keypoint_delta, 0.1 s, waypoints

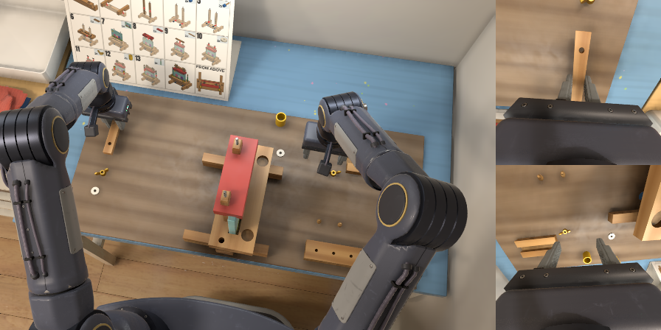R 162 1048 411, -1 100 0, -98 -1 20, 68. L -346 1121 531, -1 100 0, -98 -1 18, 21. Base. Camera 1166, -1 94 35, 100 1 0

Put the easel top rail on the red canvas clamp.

R500500500501500500501501499 L559430460523500496481500504 B500500501
